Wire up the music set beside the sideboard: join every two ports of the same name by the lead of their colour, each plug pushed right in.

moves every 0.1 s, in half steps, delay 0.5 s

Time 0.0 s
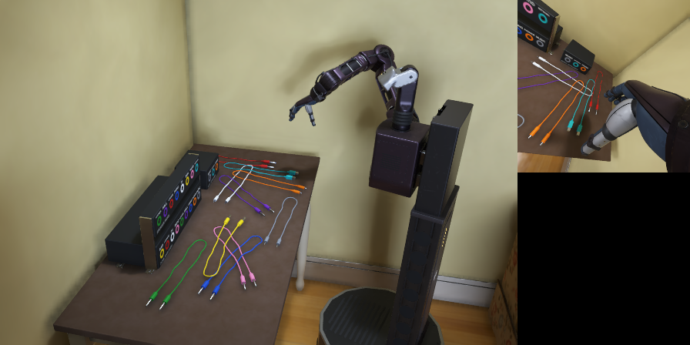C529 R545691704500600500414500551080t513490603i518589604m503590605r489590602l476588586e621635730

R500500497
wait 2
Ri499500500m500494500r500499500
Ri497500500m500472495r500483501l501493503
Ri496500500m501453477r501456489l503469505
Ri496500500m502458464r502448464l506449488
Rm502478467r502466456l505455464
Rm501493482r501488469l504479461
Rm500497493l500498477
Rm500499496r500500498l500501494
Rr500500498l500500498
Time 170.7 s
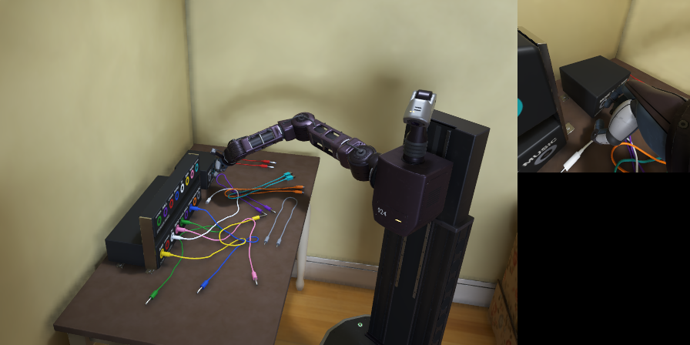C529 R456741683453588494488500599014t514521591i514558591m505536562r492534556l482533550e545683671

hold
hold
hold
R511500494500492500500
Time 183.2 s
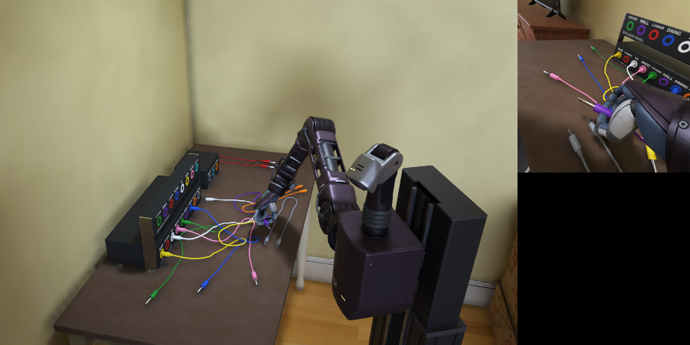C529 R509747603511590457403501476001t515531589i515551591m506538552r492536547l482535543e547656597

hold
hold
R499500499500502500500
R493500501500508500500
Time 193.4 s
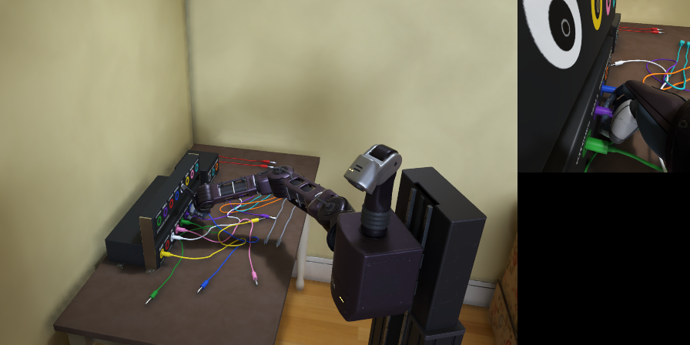C529 R438755628440580504534521592000t510533590i515552591m506538553r492536547l482535543e521698595

R516470496500498500500i500499500r499501503l501499503
R534454492504494496500t499501500m500500501
R552448488509488492500t500501500m500500499r500500499
R567456485513480487500
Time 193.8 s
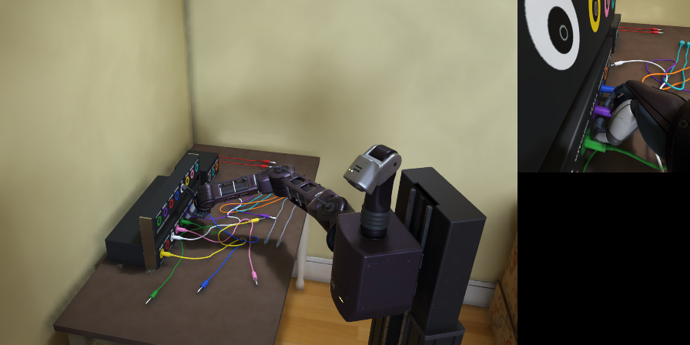C529 R439755628440580504534521592013t515521591i515558592m506536561r492533554l481534547e522698595

R574468483513476485500
R578476482516474482500m500500499
R572478482516476485500
R558482485514480489500
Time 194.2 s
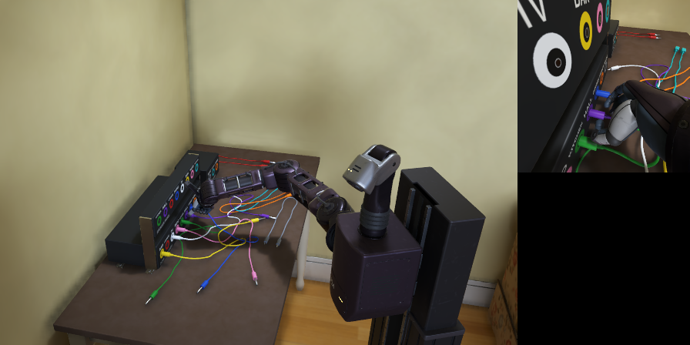C529 R443749627441581504532519593014t514520591i514558591m505536564r491534557l482533550e526694597

R542488489509486492500
R521494493506492494500
hold
hold
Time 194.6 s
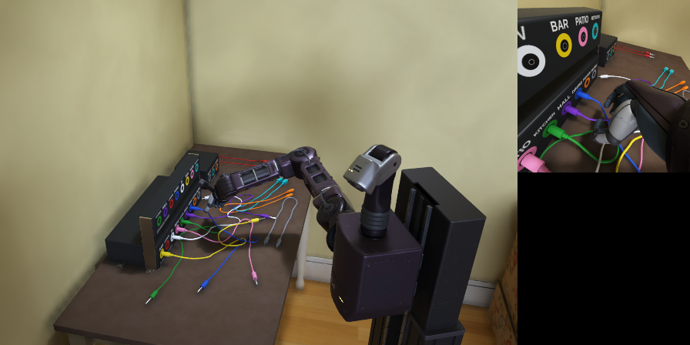C529 R457743624449586503518507598013t514521591i514558591m505536563r492534556l482533550e539685602

hold
hold
B499498500
B496494502
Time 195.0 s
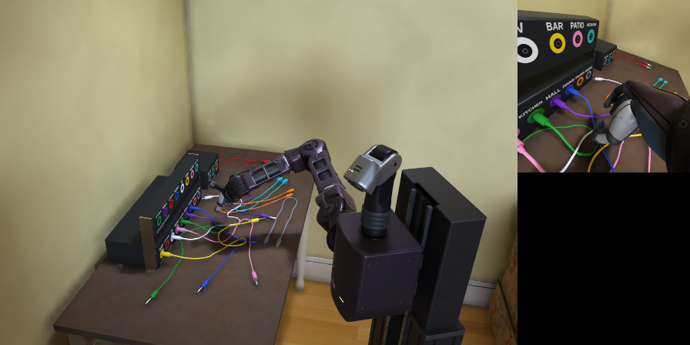C529 R465741622453588505510500600013t514521591i514558591m505536562r492534556l482533550e546678602

B492487504
B488480506
R503500503 B484473508
B481467510
B477461511
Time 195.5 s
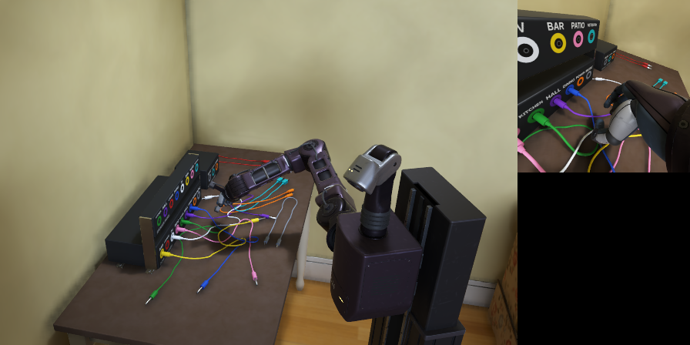C529 R465741622453588505510500600013t514521591i514558591m505536562r492534556l482533550e546678603

B474456513
B471451515
B469447516
B466443516
